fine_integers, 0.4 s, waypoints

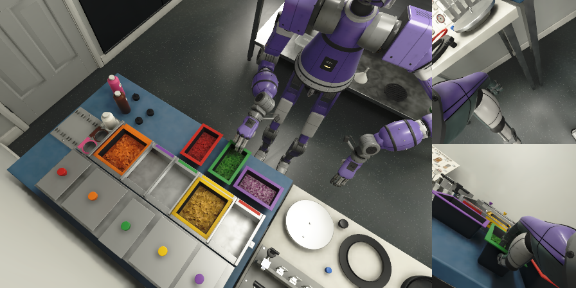R 474 -169 907, 56 -5 -83, 83 -8 56, 9, tips 16 37 122, 23 62 124, 6 60 124, -10 40 65. L 273 279 750, -25 0 -97, -97 1 25, 96, tips 15 12 123, 21 -106 124, 4 -106 125, -13 -107 122. Base. Camera 955 -60 1894, -41 -19 -89, -48 88 3
47394,-16914,90744,19627,17831,5452,901,1564,3682,12245,2307,6186,12447,623,5979,12370,-1000,4030,6525,27326,27883,75031,20820,-20943,-2595,9600,1507,1200,12309,2108,-10568,12423,399,-10621,12529,-1252,-10689,12155,0,0,0

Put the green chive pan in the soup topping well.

47362,-16913,90730,19628,17836,5441,1383,1497,2989,12450,2358,5534,12519,635,6171,12552,-999,3999,6675,27321,27888,75026,20819,-20941,-2596,9600,1507,1200,12308,2108,-10565,12424,399,-10619,12530,-1252,-10690,12154,9,-19,0
